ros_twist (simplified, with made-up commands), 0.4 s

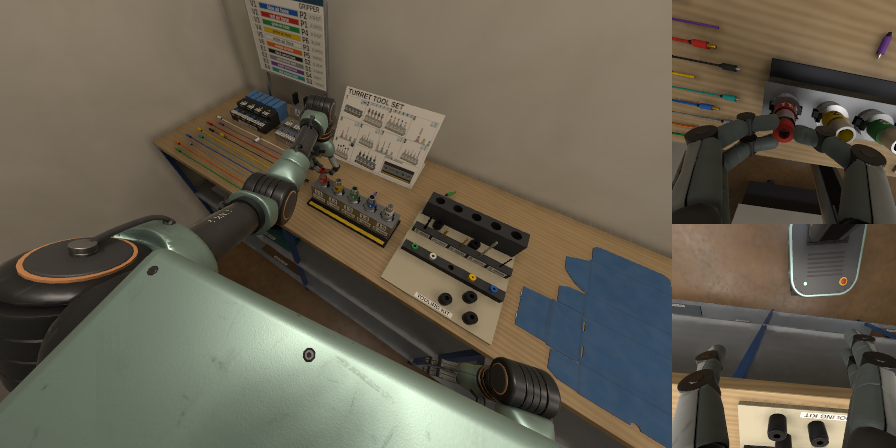R 226 -258 47, 1 0 -100, 1 100 0, 126, tips 0 -75 146, 12 74 147, -12 74 147. L 655 325 155, 0 3 -100, -5 -100 -3, 13, tips 0 17 130, 12 -13 130, -12 -13 131. Base. Head 24 57. Camera 117 29 737, 50 23 -84, 41 -91 0

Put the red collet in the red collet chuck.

right_twist: {linear: {x: 0.000, y: 0.000, z: 0.000}, angular: {x: 0.00, y: 0.00, z: 0.00}}
right_gripper: {position: 0.126}
right_thumb: {thumb_x: 0.000, thumb_y: 0.000, thumb_z: 0.000}
right_index: {index_x: 0.000, index_y: 0.000, index_z: 0.000}
right_middle: {middle_x: 0.000, middle_y: 0.000, middle_z: 0.000}
left_twist: {linear: {x: 0.000, y: -0.001, z: -0.011}, angular: {x: 0.00, y: 0.00, z: 0.00}}
left_gripper: {position: 0.014}
left_thumb: {thumb_x: 0.000, thumb_y: 0.010, thumb_z: 0.002}
left_index: {index_x: 0.000, index_y: -0.011, index_z: 0.006}
left_middle: {middle_x: 0.000, middle_y: -0.004, middle_z: 0.001}
cmd_vel: {linear: {x: 0.000, y: 0.000}, angular: {z: 0.000}}
head: {pan: 0.00, tilt: 0.00}
